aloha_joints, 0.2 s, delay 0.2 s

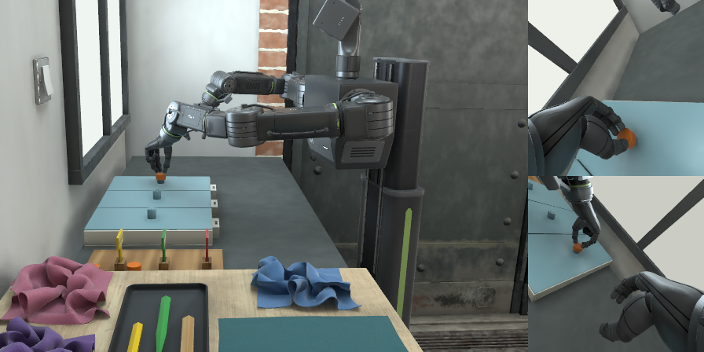R joints 91 102 -86 127 80 -59 23, 410 -399 152, 0 1 -100, 99 10 0, 39, tips 13 13 104, 20 65 105, 6 66 105, -9 34 55, -18 33 50. L joints 84 -11 -89 60 68 -55 27, 542 -224 87, 0 0 -100, -66 76 1, 12, tips 13 -26 104, 20 -50 106, 5 -50 105, -8 -34 55, -18 -33 50. Torso joints 645. Base. Camera 695 1467 501, -26 -93 -25, -96 26 3
[1.462, -0.185, -1.549, 1.055, 1.179, -0.965, 0.473, 0.15, 0.013, -0.026, 0.104, 0.020, -0.050, 0.106, 0.005, -0.050, 0.105, -0.008, -0.034, 0.055, -0.018, -0.033, 0.050, 1.586, 1.773, -1.496, 2.210, 1.390, -1.032, 0.393, 0.49, 0.013, 0.013, 0.104, 0.020, 0.065, 0.105, 0.006, 0.066, 0.105, -0.009, 0.034, 0.055, -0.018, 0.033, 0.050, 0.645, 0.000, 0.000, 0.000]

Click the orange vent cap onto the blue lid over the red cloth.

[1.462, -0.186, -1.549, 1.054, 1.179, -0.966, 0.473, 0.01, 0.013, -0.034, 0.104, 0.020, -0.045, 0.105, 0.005, -0.045, 0.105, -0.008, -0.034, 0.055, -0.017, -0.033, 0.050, 1.586, 1.773, -1.496, 2.209, 1.390, -1.032, 0.393, 0.49, 0.013, 0.013, 0.104, 0.020, 0.065, 0.105, 0.006, 0.066, 0.105, -0.009, 0.034, 0.055, -0.018, 0.033, 0.049, 0.645, 0.000, 0.000, 0.000]
